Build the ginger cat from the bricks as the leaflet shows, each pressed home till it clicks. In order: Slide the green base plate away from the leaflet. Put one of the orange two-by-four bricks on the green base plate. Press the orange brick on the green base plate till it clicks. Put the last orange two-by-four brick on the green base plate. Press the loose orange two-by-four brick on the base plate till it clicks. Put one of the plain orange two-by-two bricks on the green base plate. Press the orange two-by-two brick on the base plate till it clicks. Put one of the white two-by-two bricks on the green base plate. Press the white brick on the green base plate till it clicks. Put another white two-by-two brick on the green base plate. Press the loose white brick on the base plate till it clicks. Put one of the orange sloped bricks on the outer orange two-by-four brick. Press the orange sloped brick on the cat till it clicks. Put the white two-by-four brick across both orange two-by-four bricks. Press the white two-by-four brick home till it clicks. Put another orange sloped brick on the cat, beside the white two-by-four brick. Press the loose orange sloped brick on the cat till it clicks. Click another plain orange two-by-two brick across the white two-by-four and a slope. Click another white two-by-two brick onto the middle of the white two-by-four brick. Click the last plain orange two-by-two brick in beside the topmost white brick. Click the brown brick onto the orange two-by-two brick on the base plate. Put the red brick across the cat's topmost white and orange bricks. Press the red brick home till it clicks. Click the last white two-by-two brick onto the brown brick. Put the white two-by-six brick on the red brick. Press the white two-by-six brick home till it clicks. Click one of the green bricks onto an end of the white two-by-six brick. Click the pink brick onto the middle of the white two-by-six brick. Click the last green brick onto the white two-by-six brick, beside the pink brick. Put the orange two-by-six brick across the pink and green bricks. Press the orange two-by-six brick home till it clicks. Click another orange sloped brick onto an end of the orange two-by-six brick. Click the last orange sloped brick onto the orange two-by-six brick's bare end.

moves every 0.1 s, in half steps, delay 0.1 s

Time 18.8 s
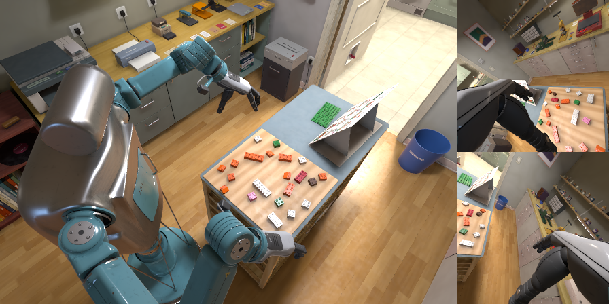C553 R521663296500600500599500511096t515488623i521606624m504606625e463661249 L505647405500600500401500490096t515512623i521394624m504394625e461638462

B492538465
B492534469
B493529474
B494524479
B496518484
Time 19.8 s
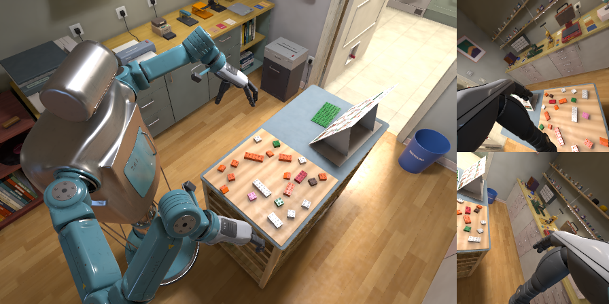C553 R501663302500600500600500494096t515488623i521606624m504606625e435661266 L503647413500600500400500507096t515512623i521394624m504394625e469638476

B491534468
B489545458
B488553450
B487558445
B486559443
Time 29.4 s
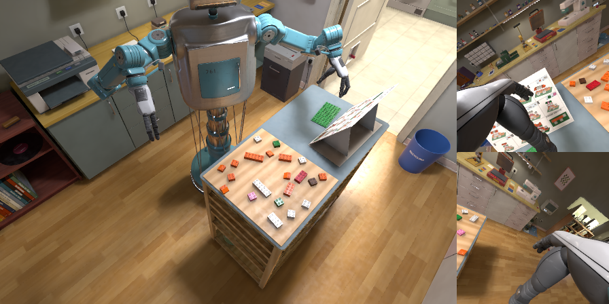C553 R434663402500600500526500404096t515488623i521606624m504606625e379661453 L613694488481598492424491565096t515512623i523394624m506394625e605689565

L517486527507498484500e503472528
L513486523507500486500e503474524
L511488517505500488500e503478518
L509490514503500490500e501484514
L507492510504500492500e502484508
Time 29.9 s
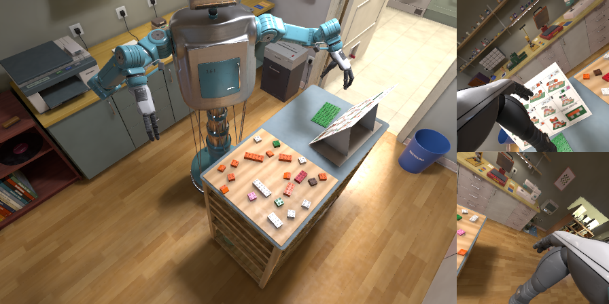C553 R434663402500600500526500404096t515488623i521606624m504606625e379661453 L618691495495600498423498563096t515512623i523394624m506394625e606683572

L504494506504500494500e502486506
L502496504e502490504
Le500498502
hold
hold
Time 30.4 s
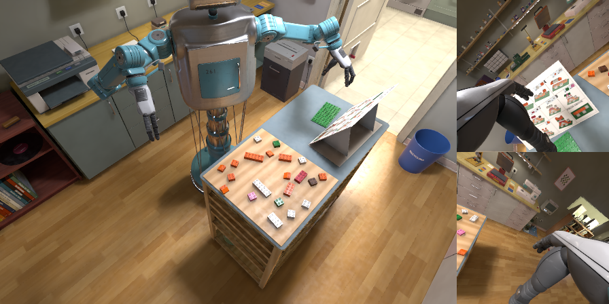C553 R434663402500600500526500404096t515488623i521606624m504606625e379661453 L620689497500600500423500563096t515512623i523394624m506394625e606680573

hold
L504518506t500499500i501503501m500501500
L509538516t500494501i501510501m500507500
L517564527t500489501i500514501m500512500
L524584535t500485501i500512500m500512500
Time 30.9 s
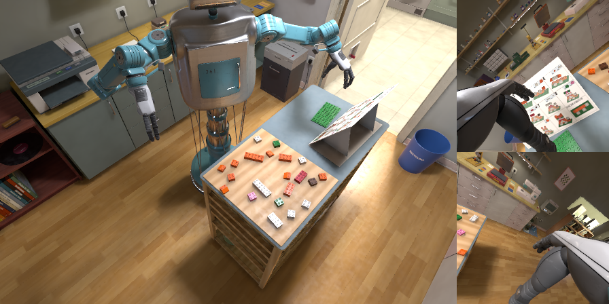C553 R434663402500600500526500404096t515488623i521606624m504606625e379661453 L621695499500600500423500563094t515508624i524402626m506398625e604683575

L526596541t500487500i500511500m500512500e435554554
L526598541t500489500i500504500m500512500e433544552
L528598541500500498500t500494500i500504500m500505500e432538544
L528598541t500496500i500503500m500505500e436532537
L526598541t500493500i500504500m500502500
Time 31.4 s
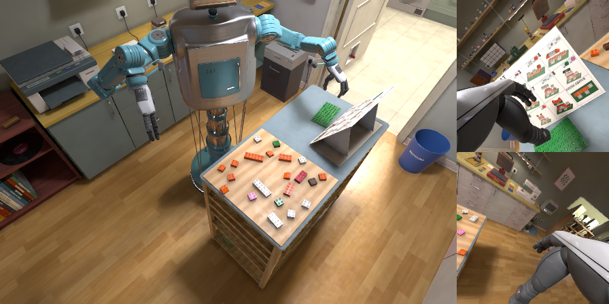C553 R434663402500600500526500404096t515488623i521606624m504606625e379661453 L628720509500600500423500563062t515491624i524414626m506414625e587696588

L526598541t500499500i500501500
L526598539t500494500i500503500m500503500
L524600537t500502500i500500499m501501500
L520600529i500500499
L515596521i500499500m500499500
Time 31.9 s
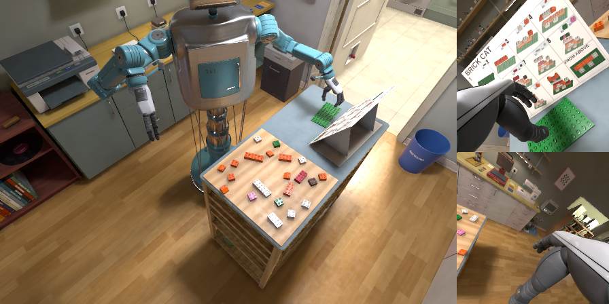C553 R434663402500600500526500404096t515488623i521606624m504606625e379661453 L635747520500600500423500563055t515487624i524418625m506418625e574703593

L509574512
L502552506
L500526500
hold
hold
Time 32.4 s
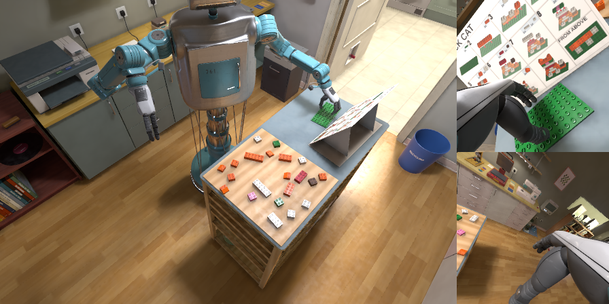C553 R434663402500600500526500404096t515488623i521606624m504606625e379661453 L637761522500600500423500563058t515489624i524417625m506417625e570707591

hold
L500514502502500502500
L500528502502500504500
L500530500502500504500
L500524500
L500516500
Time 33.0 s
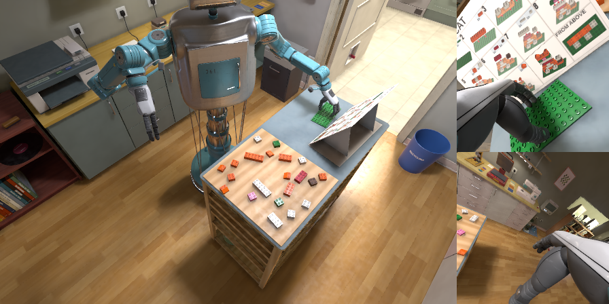C553 R434663402500600500526500404096t515488623i521606624m504606625e379661453 L636766522498600501423498563058t515489624i524417625m506417625e571708590

L500510500
L498506502
L494504504500502500500
L489504511500506500500
L481504515500510500500t500501500
